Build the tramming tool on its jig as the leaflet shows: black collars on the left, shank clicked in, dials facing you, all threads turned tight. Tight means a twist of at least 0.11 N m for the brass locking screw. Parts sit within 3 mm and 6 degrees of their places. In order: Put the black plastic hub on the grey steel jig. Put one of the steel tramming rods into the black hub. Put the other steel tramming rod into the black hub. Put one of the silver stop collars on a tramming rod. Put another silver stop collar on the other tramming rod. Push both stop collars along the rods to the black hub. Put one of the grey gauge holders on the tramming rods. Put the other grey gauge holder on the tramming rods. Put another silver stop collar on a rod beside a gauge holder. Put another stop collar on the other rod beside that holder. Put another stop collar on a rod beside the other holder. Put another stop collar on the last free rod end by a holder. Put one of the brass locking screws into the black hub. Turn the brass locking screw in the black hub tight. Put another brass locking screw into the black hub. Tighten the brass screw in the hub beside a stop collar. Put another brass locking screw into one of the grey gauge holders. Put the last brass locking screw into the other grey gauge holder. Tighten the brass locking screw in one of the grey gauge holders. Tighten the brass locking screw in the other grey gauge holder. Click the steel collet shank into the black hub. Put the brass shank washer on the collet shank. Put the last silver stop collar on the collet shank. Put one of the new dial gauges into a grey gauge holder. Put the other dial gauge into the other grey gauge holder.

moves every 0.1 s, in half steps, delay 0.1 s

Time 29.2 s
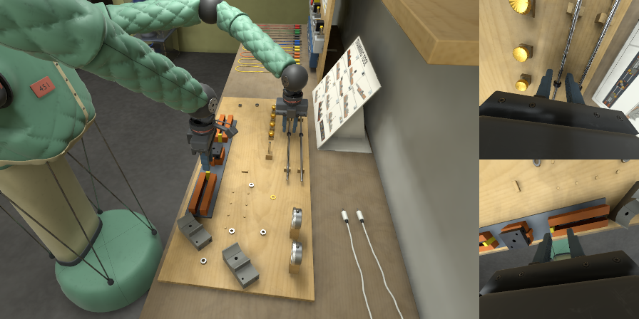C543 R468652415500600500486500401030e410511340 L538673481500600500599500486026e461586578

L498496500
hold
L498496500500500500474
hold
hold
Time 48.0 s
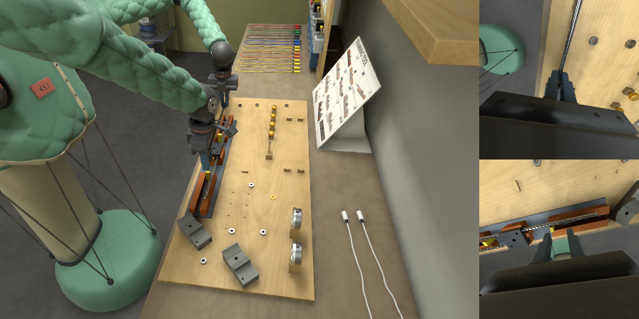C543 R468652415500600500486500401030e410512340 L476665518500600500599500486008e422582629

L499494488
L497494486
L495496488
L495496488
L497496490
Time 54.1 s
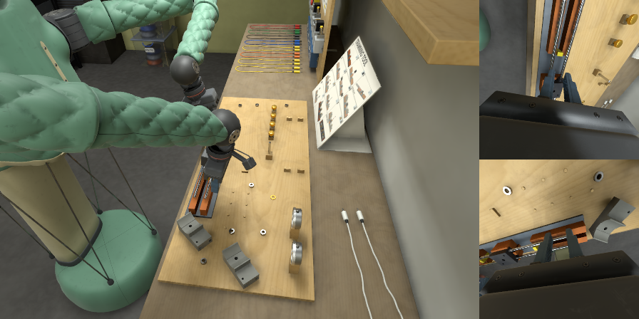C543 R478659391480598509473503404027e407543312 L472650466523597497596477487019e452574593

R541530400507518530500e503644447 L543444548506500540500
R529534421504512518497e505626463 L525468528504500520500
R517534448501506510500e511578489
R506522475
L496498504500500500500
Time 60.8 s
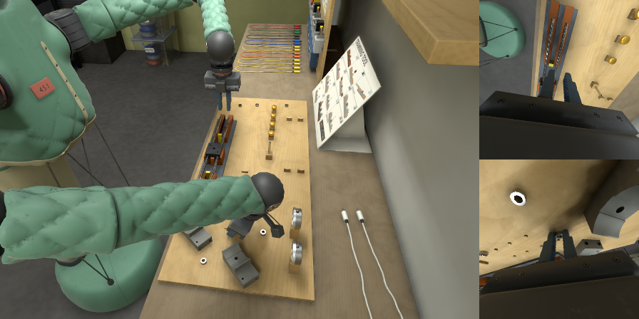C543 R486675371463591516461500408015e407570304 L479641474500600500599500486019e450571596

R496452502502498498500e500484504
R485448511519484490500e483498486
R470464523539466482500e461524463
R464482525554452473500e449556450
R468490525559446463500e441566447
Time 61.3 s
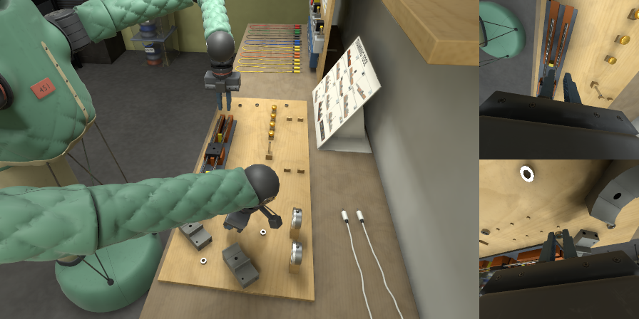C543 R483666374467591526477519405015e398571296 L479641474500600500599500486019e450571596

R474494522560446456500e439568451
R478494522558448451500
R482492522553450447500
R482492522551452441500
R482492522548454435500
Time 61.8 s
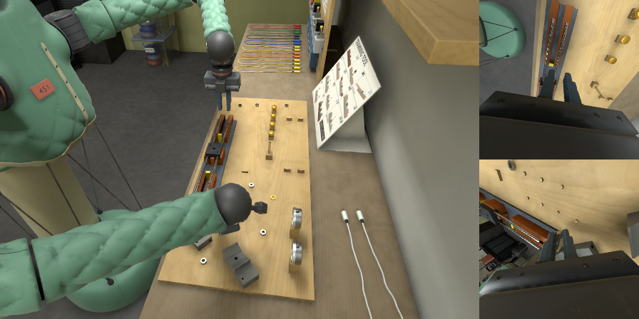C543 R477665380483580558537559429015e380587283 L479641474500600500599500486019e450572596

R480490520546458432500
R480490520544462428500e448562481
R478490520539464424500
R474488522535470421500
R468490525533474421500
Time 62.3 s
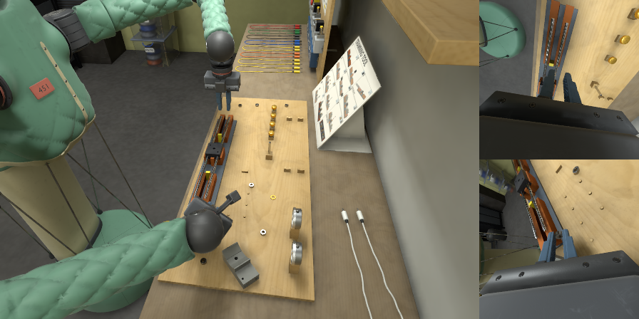C543 R472663385502558582589536472014e362602277 L479641474500600500599500486019e450571596

R470498527525482440500
R476506526516490458500
R485506517508496479500
hold
hold
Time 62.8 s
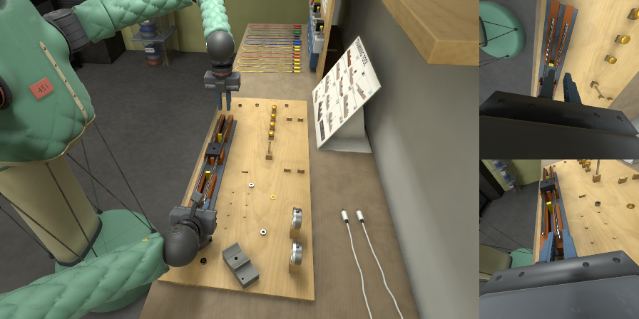C543 R467664389513541590599500486014e355610275 L479641474500600500599500486019e450571596

hold
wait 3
R498496504500500498500
hold
R498498502
hold
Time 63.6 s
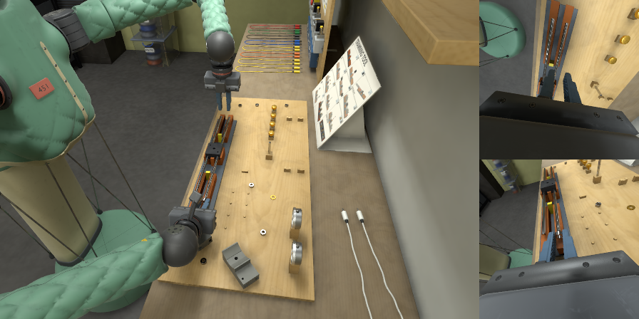C543 R466664390513541590599500486014e355610275 L479641474500600500599500486019e450571596

hold
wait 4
R498496504
R499498510
R499500512
hold
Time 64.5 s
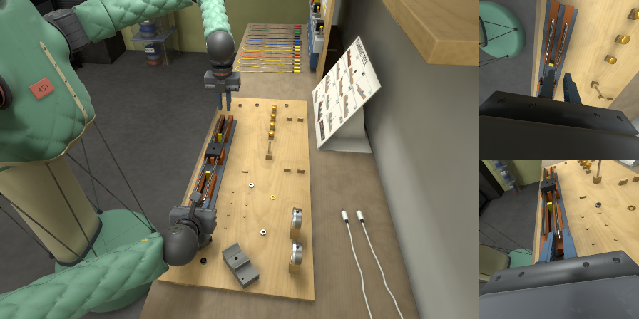C543 R467664391513541590599500486014e355610276 L479641474500600500599500486019e450571596

R498498504
R499496508
R499496512e523502508
R501496514
R501496514
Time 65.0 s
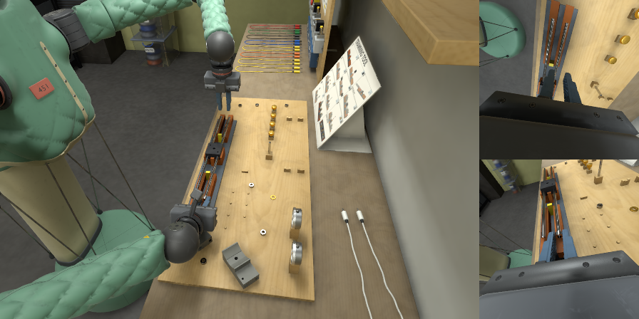C543 R467664393513540591599500486014e357610276 L479641474500600500599500486019e450571596

R499498514
R499498514
hold
hold
R498496502
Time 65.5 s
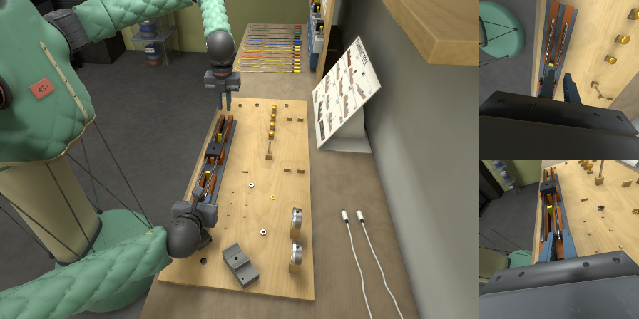C543 R467664395513541590599500486014e358610276 L479641474500600500599500486019e450571596

hold
R498496502500500500510
R498496502500500500506
hold
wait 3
R497480484 L500496526
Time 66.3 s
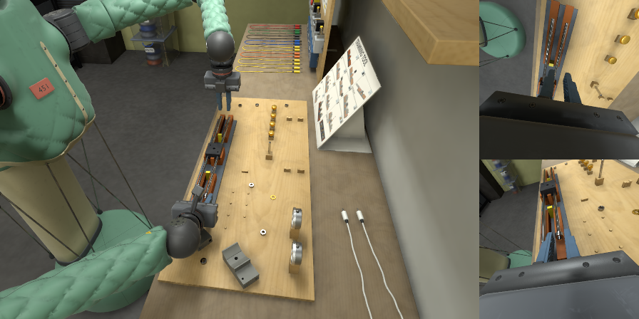C543 R467664395513540591599500486020e358610276 L479641474500600500599500486019e450571596

R497464472496500500500 L505496554
R509450483484500499500 L510496587
R525452512470498497500 L511498603
R543470536453498496500e585466525 L511498595e453510560
R554490547443498495503 L508500572e467506539
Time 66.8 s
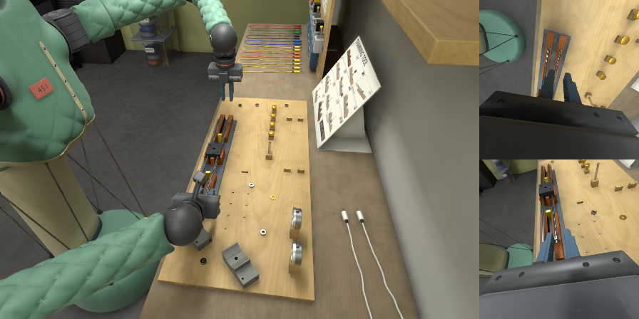C543 R472655394513557581599496487020e363602277 L482641494500600500599500486019e438574612

R554502543437496496500 L505498538e485504517
R547504534435496496500 Le500502500
R541504528432494498500
R534504525432494498500
R532502525434494500500
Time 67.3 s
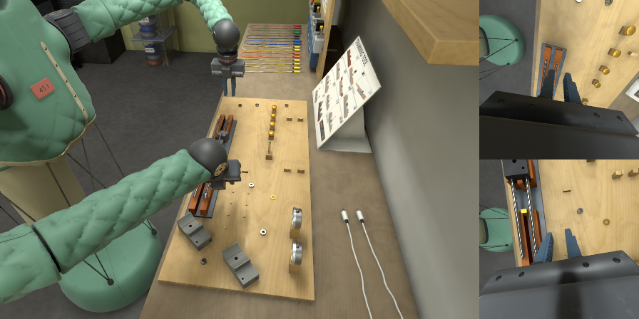C543 R484657403512592538599488496023e392586290 L483641498500600500599500486019e436574615

R534502525434494502500
R539502529434492504500
R541504530434492506500
R545514536436492508500e625474641
R548524542439492510500
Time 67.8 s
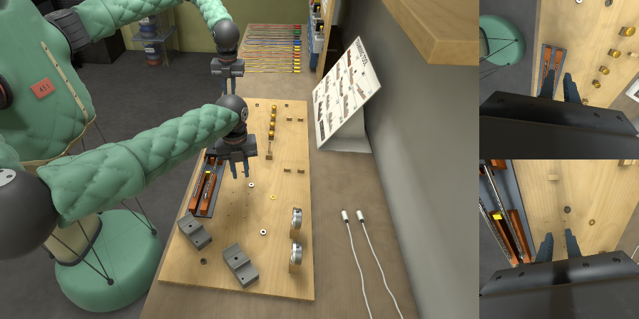C543 R496659410508598483599493508023e422572318 L483641499500600500599500486019e436574615

R535544533453494508500
R520554518468496507500
R502542502484498503500
R496518498
hold
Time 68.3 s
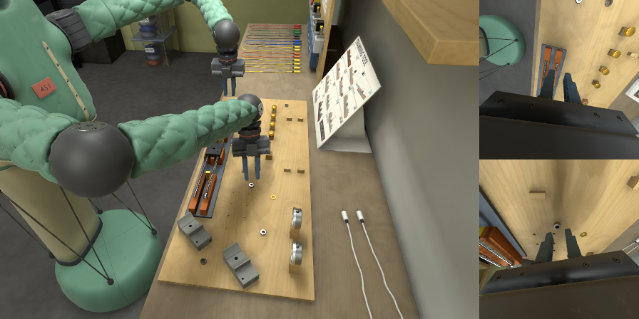C543 R501668415505591459599500512023e435574336 L483641498500600500599500486019e436573615

hold
hold
hold
hold
R498498498
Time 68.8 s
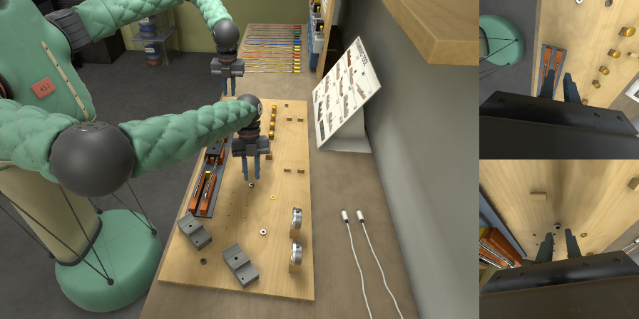C543 R501668415505591459599500513023e435574337 L483641499500600500599500486019e436574615

R498498496 L498496496
R497498494 L497496494
L497496494
hold
hold
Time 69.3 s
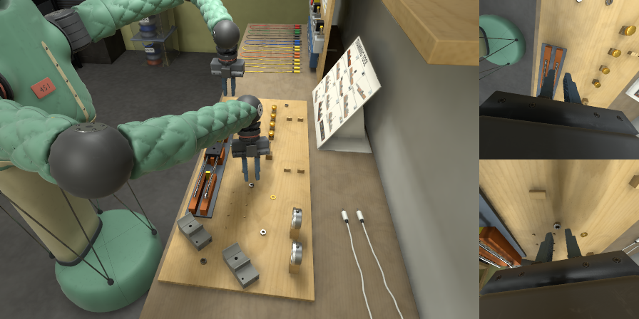C543 R501669415505591459599500513023e435574336 L483641498500600500599500486019e436573615

R498500498
R496510498
R494522497
R494528497
R496526496
R498516498
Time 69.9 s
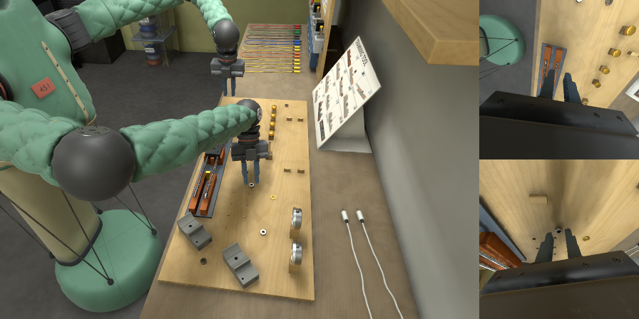C543 R501674414505591459599500512023e435577336 L483641498500600500599500486019e436574615

hold
hold
hold
R498498498502500500483
hold
hold
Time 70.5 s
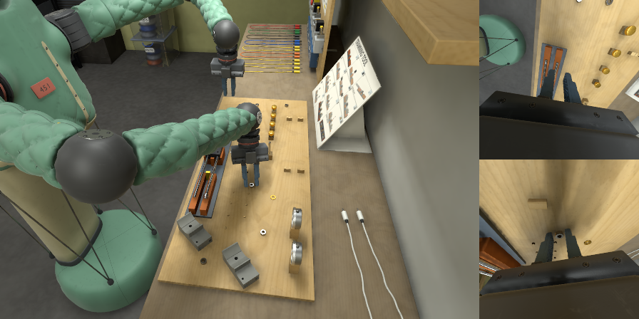C543 R501675414505591460599500512022e435577336 L483641498500600500599500486019e436574615

hold
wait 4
R498472498
R496446496502500500500
R483424491514502497500
R466428481530504495500e451478430
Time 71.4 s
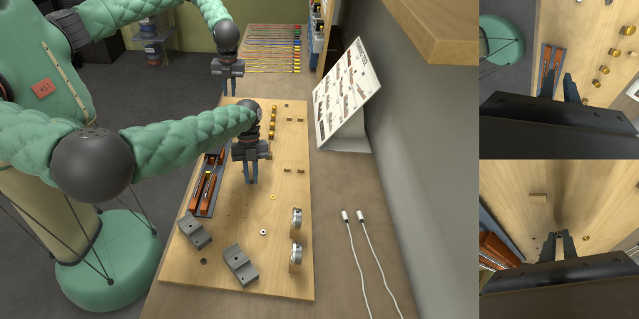C543 R501668414505592461599500513015e432574332 L483641498500600500599500486019e436573615

R449444467548506494500e422486395
R436468460558508493500
R436484460564508492500
R441492467568508494500
R447496473568508498500
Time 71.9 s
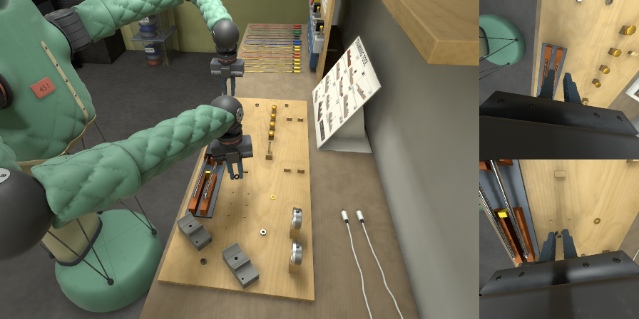C543 R487658406511599504599489504015e406578301 L482641498500600500599500486019e436573615

R448496475570508498500e373576403
R448494477572508500500e374570417
R445490473572508502500
R441490469570506502500
R438490463570504502500
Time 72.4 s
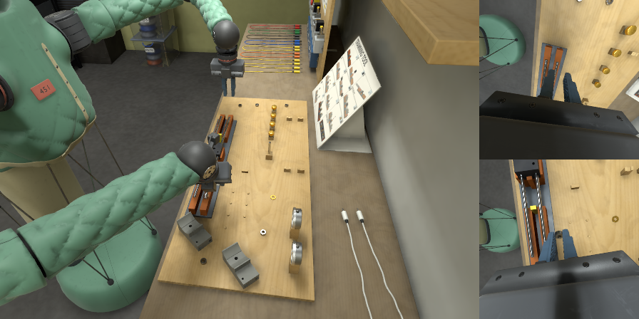C543 R474657400513579559599491491015e372595280 L482641498500600500599500486019e436574615

R432504456567504504500
R429516450559502505500
R445532467545502504500e431548488 L498498502
R471540491526500502500e480536502
R491532507512500501500e509524507
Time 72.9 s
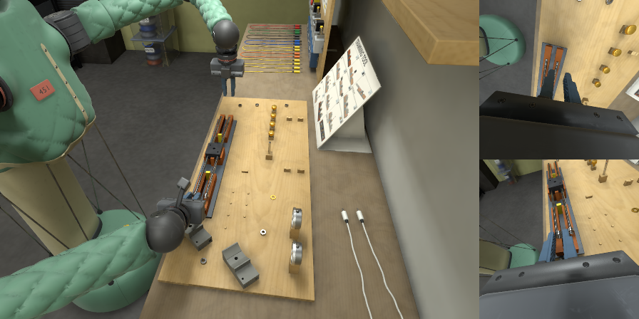C543 R459660390513543589599499486014e349608274 L482640498500600500599500486019e436573615

hold
R498500502
R496498500500500500500
hold
hold
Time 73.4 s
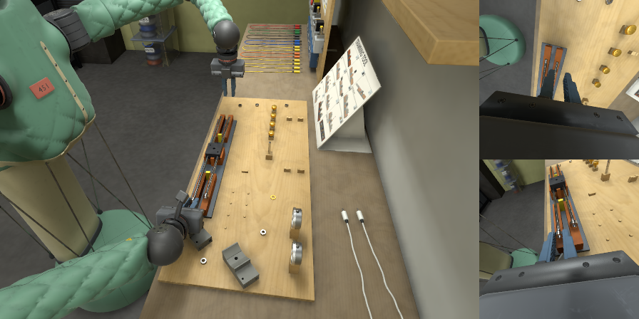C543 R458664390513540591599500486014e348609274 L482641498500600500599500486019e436573615

hold
hold
R498496504
R501496508
hold
hold
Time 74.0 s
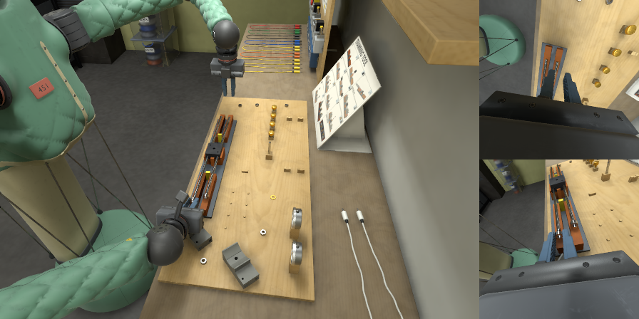C543 R459664391513540591599500486014e349609274 L482641498500600500599500486019e436574615

R498496502
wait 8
R498498504
R499500506
R499502508
hold
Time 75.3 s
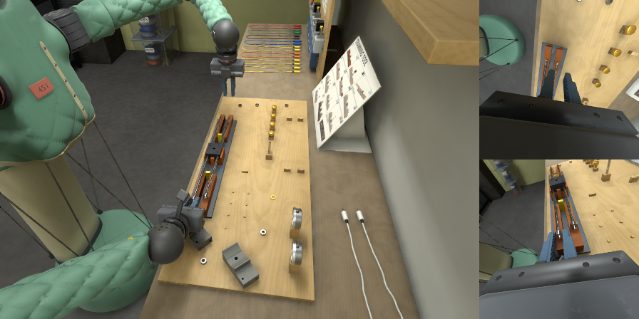C543 R459664392513540591599500486014e350610274 L482641498500600500599500486019e436574615

R499498506
R499496508
R499496512
R499496514
R499498514
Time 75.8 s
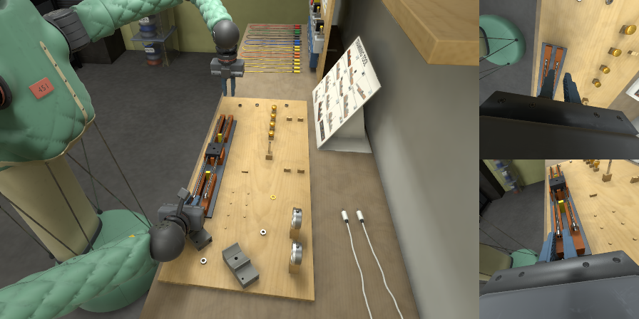C543 R459664394513540591599500486014e351610274 L482641498500600500599500486019e436574615

R499498514
R499498512
R499496508
hold
hold
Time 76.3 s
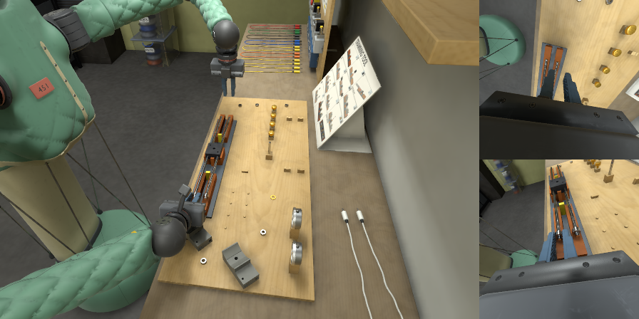C543 R459664396513540591599500486014e352610275 L482641498500600500599500486019e436573615

hold
hold
hold
R498498500
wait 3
R498496502500500500510
R498496502500500500506
hold
hold
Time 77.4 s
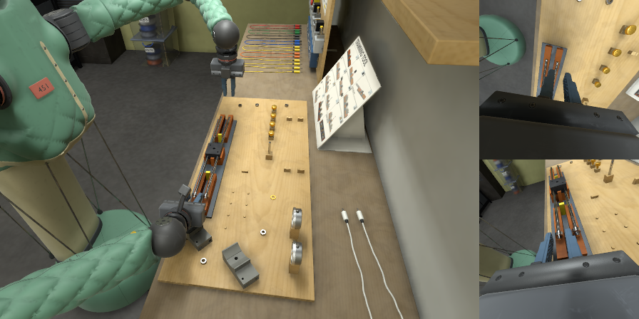C543 R459664396513540591599500486020e352610275 L482641498500600500599500486019e436573615

hold
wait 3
R497482486
R495468472498500500505
R497466472482500502500
R501476486464498505512
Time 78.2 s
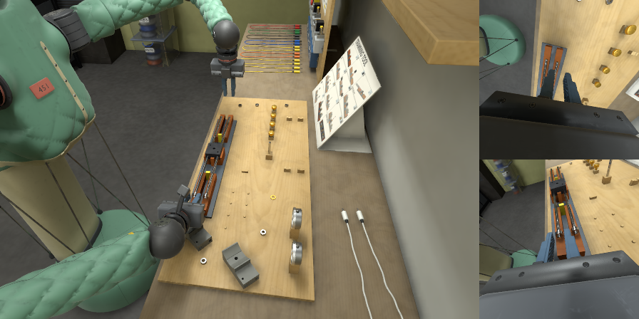C543 R459661392513542590599500486020e349607274 L482641498500600500599500486019e436574615

R504488498450498506500
R506500501442500507507e563448512
R506504501440500507500
R504500498438500508504
R502500496439500510500
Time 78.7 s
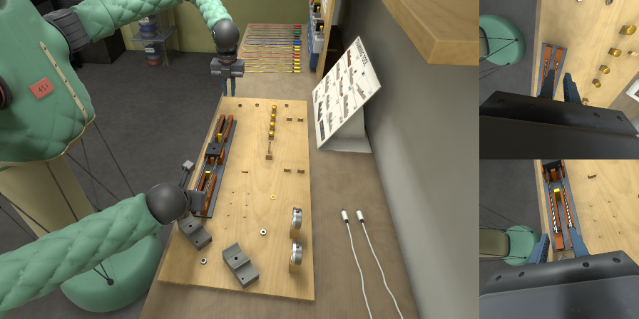C543 R460660391509578562599500486044e362594276 L483641498500600500599500486019e436574615

R502498496438500508500
R504498498436500508500e604454545 Le507506493
R504498498439500510500
R506498501447500509500
R504502504458500506500
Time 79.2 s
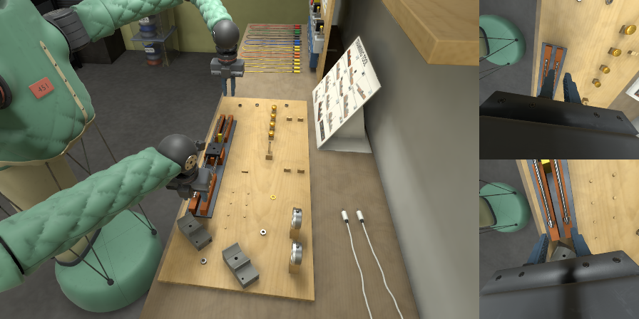C543 R462660389502599515599500486044e384583286 L482641498500600500599500486019e436574615

R502502504476498504500
hold
hold
hold
hold
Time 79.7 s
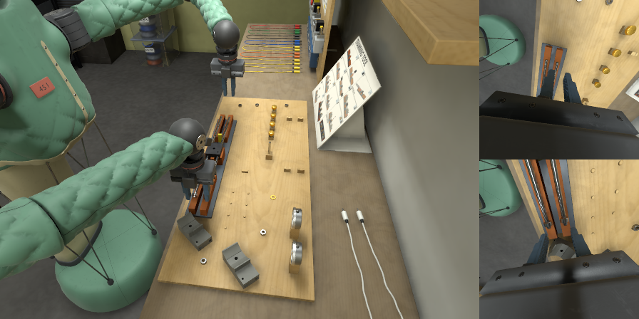C543 R462661390500600500599500487044e390582289 L482641498500600500599500486019e436574615

hold
hold
hold
R496498500
hold
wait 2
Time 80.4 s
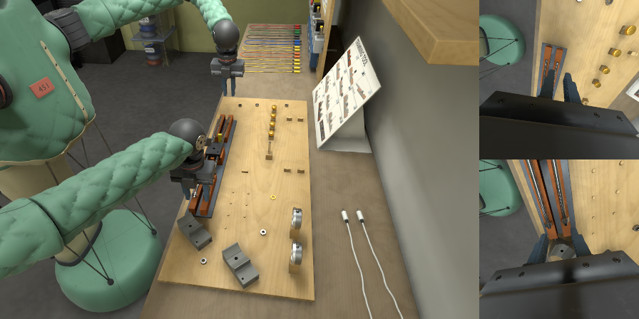C543 R462661390500600500599500487044e390582289 L482641498500600500599500486019e436574615

R498498500
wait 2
R498514504
R499528508500502498500e519510512
R500524518
R503506528
R504498544500500500500
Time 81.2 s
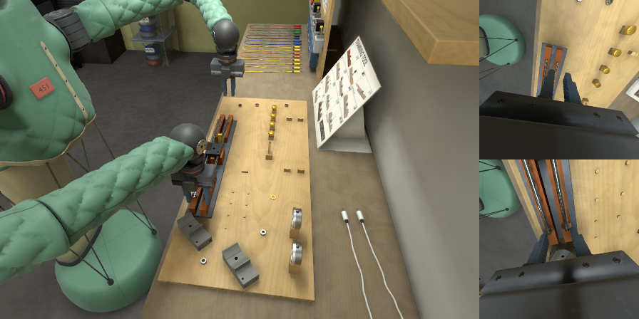C543 R463666392500600500599500486044e393583291 L482641498500600500599500486019e436574615

R505498560
R509496579
R512496593e580500563
R511498599e583500571
R511498599e581506577
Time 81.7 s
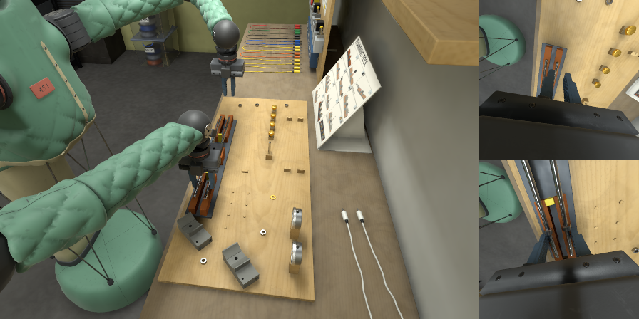C543 R465665411500600500599500486044e409582304 L483641498500600500599500486019e436574615

R511498595e573510572 Le507500491
R510494589e567506570
R506496564
R501500538
R499496514
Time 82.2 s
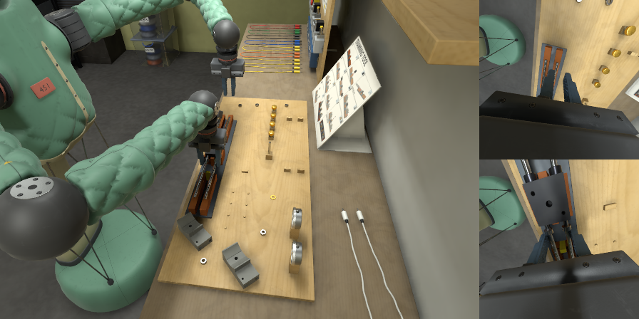C543 R468666432500600499599500486044e423583318 L483641498500600500599500486019e436573615

hold
R498498498
hold
hold
hold
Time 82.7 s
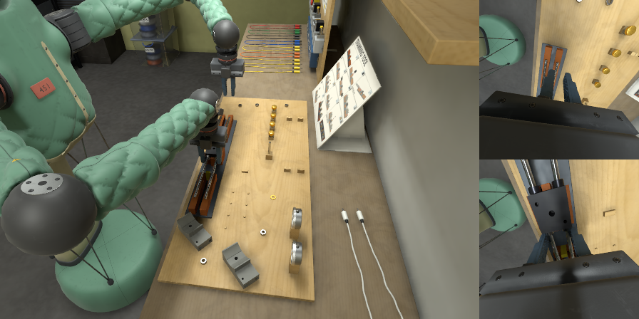C543 R468666433500600500599500486044e423583319 L482641498500600500599500486019e436573615

hold
hold
R498496498
R498496496
hold
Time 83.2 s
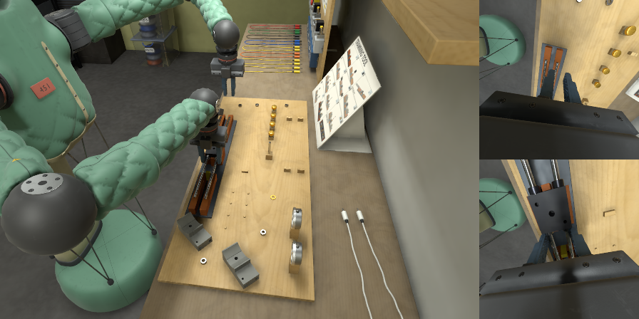C543 R468665433500600500599500486044e423583318 L483641498500600500599500486019e436573615

hold
hold
R497472494
R497448484500502500500
R494446458500516500500
R494466430500536500507
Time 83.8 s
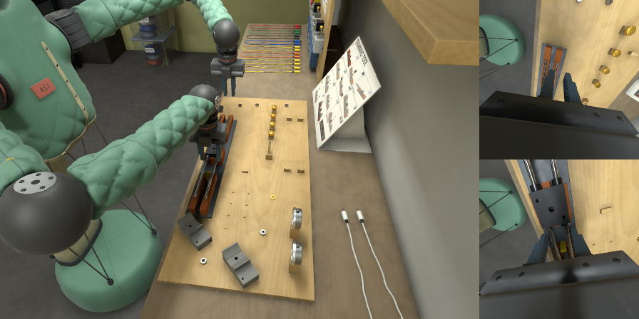C543 R468659431500600500599500484044e420580315 L483641498500600500599500486019e436573615

R493486402500566500500e440498437
R494498386500594500511e432502434
R494504390500610500500e432506438
R493504404500612500505e441512451
R494504416500614500500e446514457
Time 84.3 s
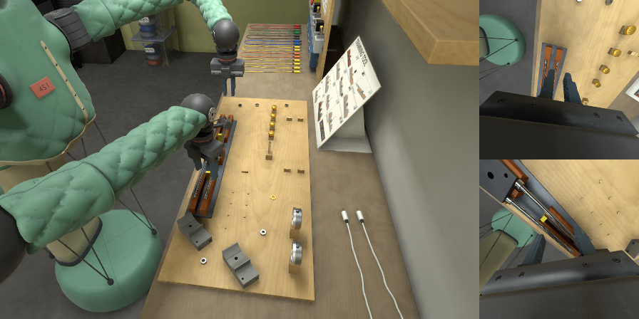C543 R467657406500600500563500422061e402580298 L482641498500600500599500486019e436573615

R495502420500614500500e446510459
R494504416500616500500e446510463
R494502410500614500500e445510465
R494504394500612500500e432512458
R493506382500606500500e426512458
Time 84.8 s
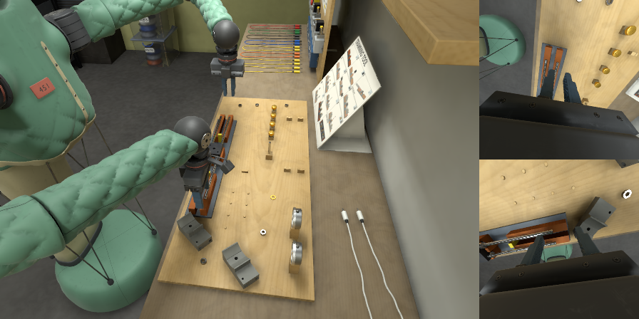C543 R466659384500600500466500406061e384582286 L482641498500600500599500486019e436573615

R493516398498576500500
R493524424498548500500
R499516464500520500500
R499506488
R498498502498500500500
